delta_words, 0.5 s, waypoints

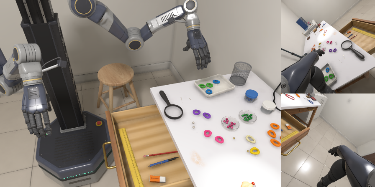R -328 565 502, 0 100 0, 26 0 -97, 96, tips 15 -12 123, 21 106 124, 4 106 125, -13 107 122, -28 104 102. L 238 540 856, 0 100 0, -26 0 97, 96, tips 15 36 107, 21 -129 108, 4 -130 109, -13 -130 105, -30 -123 85. Camera 806, 0 66 75, 100 0 0

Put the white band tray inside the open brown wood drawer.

R right 0 tipaway 0 L right 63 down 53 near 16 ccw 5t500494505i500505505m500506504r500505505l501503503
